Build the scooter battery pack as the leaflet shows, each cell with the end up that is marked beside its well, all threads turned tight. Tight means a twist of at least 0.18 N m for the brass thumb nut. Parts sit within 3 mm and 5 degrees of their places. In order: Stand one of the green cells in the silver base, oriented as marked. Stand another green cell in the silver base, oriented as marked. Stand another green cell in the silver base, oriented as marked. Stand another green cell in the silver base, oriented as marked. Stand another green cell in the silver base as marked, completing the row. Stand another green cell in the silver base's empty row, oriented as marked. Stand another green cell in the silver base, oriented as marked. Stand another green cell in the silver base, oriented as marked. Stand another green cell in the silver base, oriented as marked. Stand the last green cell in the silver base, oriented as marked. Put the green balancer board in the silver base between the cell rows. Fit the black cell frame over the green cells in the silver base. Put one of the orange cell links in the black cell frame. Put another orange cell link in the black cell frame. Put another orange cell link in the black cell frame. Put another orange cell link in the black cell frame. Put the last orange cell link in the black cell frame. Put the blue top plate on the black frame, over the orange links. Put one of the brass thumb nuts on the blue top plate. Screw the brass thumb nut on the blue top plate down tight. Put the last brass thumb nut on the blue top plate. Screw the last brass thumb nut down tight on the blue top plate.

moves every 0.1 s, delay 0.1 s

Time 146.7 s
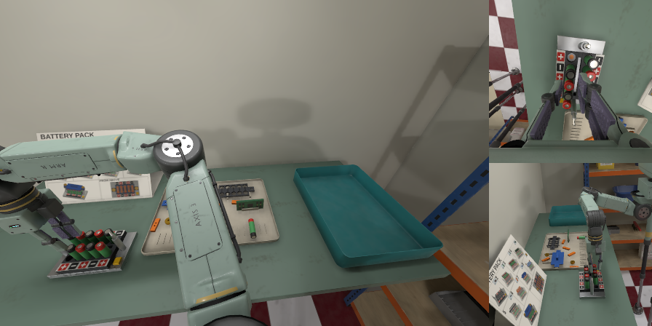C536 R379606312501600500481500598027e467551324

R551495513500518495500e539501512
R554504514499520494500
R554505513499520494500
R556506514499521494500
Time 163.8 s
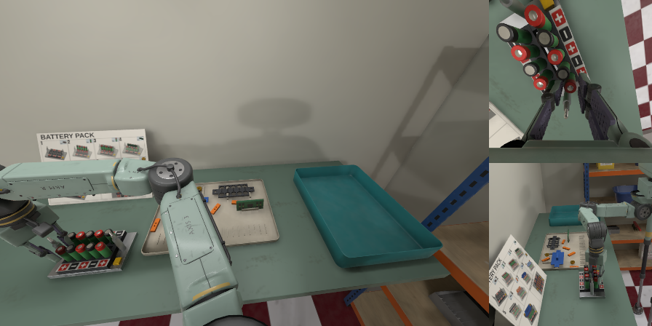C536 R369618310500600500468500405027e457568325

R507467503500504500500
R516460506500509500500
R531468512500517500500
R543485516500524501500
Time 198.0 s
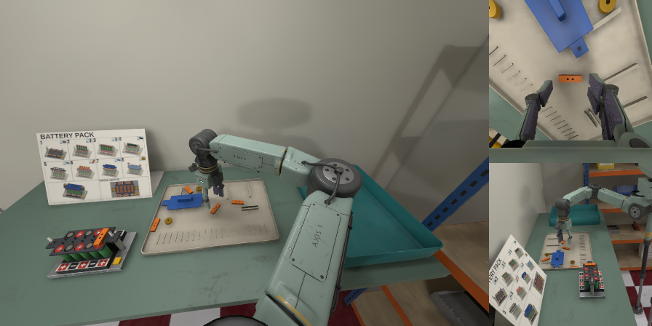C536 R469623362500600500544500590063e548565318

R499517500
R499522500
R500521500
R500516500
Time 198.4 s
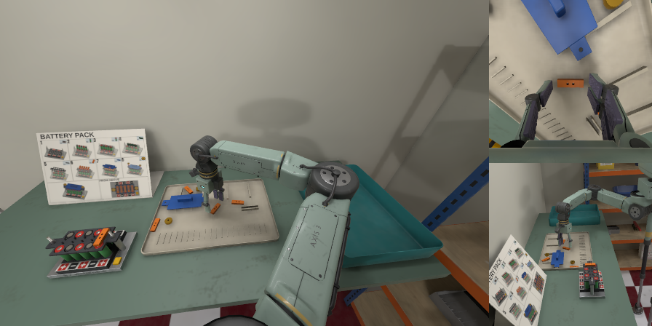C536 R469630362500600500544500590063e548567319

R500512500
R500506500
hold
R500500500
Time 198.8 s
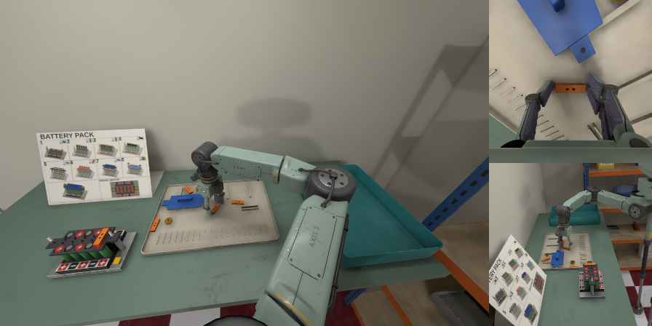C536 R469634362500600500544500590063e548570319

hold
R500500500500500500460
R500500500500500500460
R500500500500500500460
R500500500500500500460
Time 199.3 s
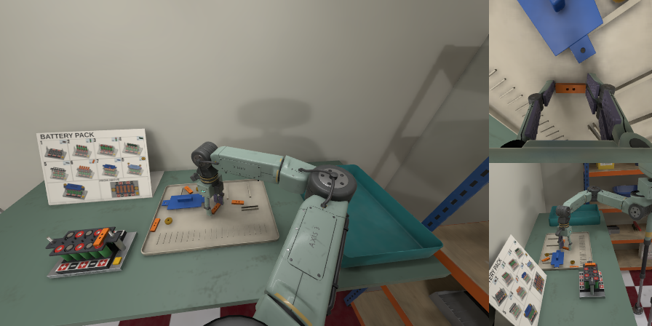C536 R469634362500600500544500590053e548570319

R500500500500500500490
R500500500500500500490
R500500500500500500490
hold
R500498500
R500488500
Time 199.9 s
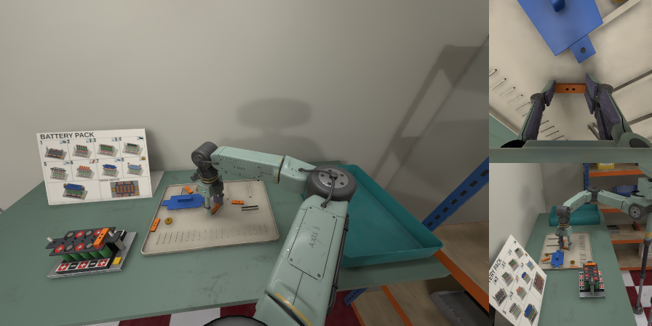C536 R469634362500600500544500590051e548570319

R498475499e498492500
R491463496500498500500
R482459490500496500500
R469467483500494499500
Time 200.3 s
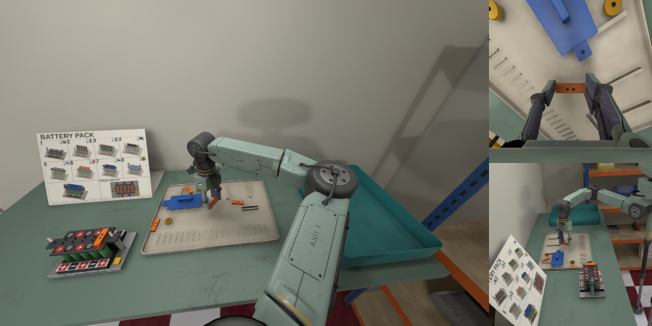C536 R466623361500600501543500590051e547567319

R459477478499492499500
R453485475499491500500
R452488474500491500500
R453489474500491501500
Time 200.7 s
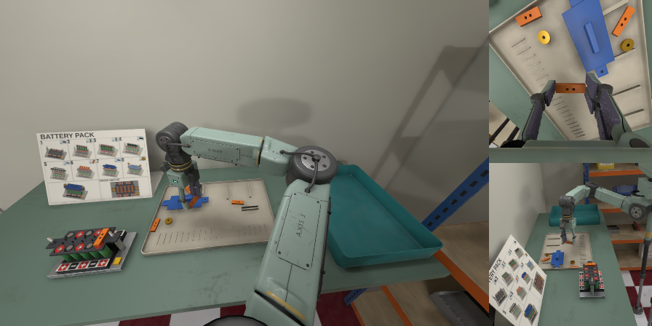C536 R449614352501600500532500595051e537560324

R453489475500490501500
R452489475499490501500
R453489475500491500500
R453489474500491500500
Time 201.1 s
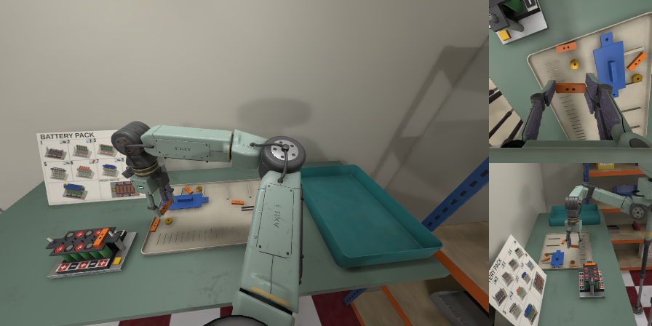C536 R429609341500600500518500598051e521556329

R453489474500491500500
R452489474500490501500
R453489475500491501500
R453489475500491501500
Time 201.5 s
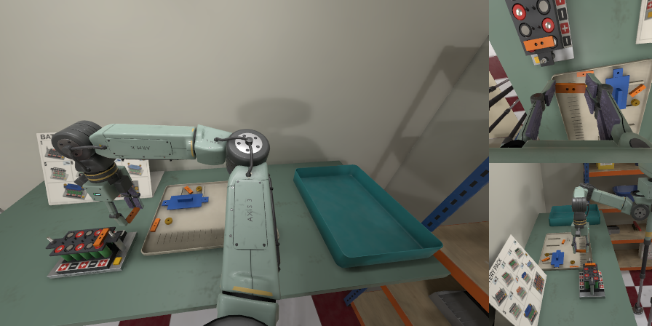C536 R409604330501600500505500600051e501553331

R453491475500491500500
R457502476500491500500
R464514480500493501500
R478521488500496501500
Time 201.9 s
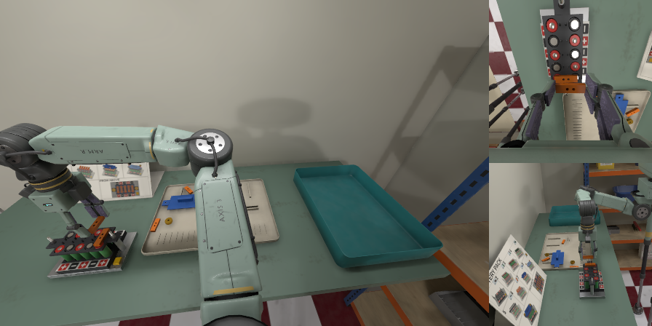C536 R390603320501600500492500600051e481552329

R491521496500498501500
R499515500
hold
hold
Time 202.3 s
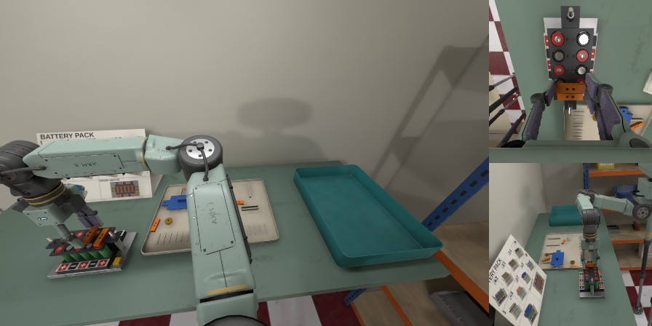C536 R386610318500600500489500599051e475556329

hold
R500500500
R500502500
R500504500500499500500
R500506500
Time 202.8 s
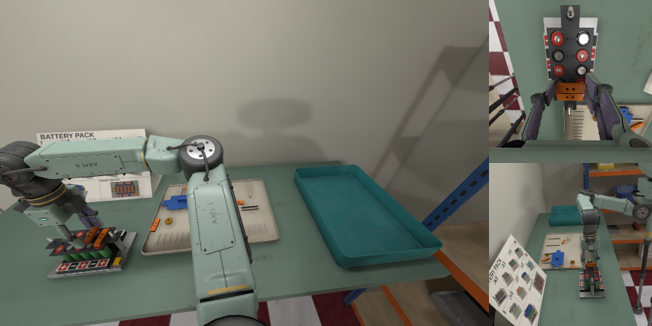C536 R386610318500600500489500599051e476556329

R500506500
R500506500
R500506500
hold
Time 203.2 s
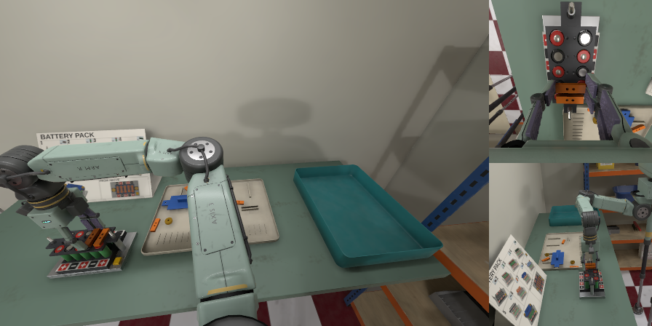C536 R386613318500600500488500599051e476557329

hold
R500500500
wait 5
R500500500500500500511
hold
